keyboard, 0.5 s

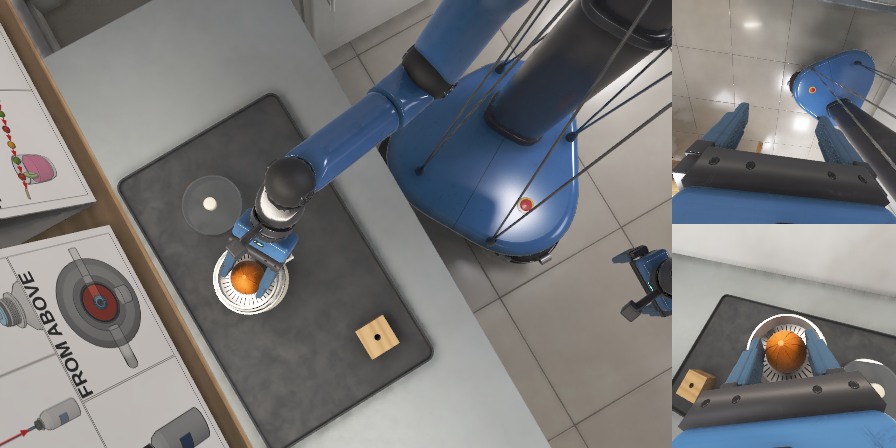R -144 1189 29, -37 69 -62, -86 0 51, 58. L 561 1298 23, -1 100 -3, -46 2 89, 94. Base. Camera 1354, 1 99 10, 100 -1 0

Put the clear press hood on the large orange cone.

R> z15
